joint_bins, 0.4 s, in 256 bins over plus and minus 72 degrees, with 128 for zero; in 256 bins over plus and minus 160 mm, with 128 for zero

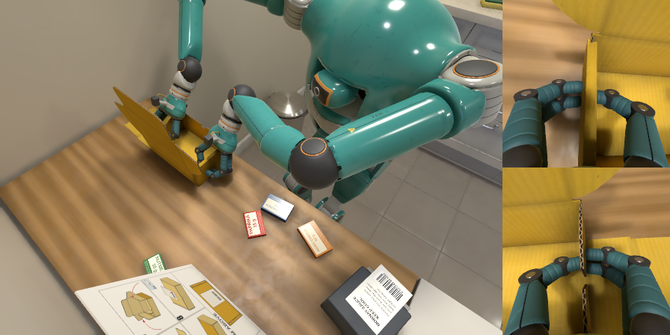R joints 95 87 -105 119 -158 32 -4, 550 -297 21, 67 17 -72, 24 -97 0, 0, tips 0 -10 129, 12 5 130, -12 5 131. L joints 102 14 -86 93 -136 94 31, 492 -96 25, 61 11 -79, 26 -96 7, 5, tips 0 10 128, 12 -11 129, -12 -12 129. Torso joints 428. Base. Camera 645 347 655, -34 -49 -80, -83 56 1

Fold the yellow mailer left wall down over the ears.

128 128 128 128 128 128 128 0 128 128 128 128 128 128 128 128 128 125 133 129 136 121 124 135 0 128 126 127 128 130 128 128 129 127 128 128 128 128
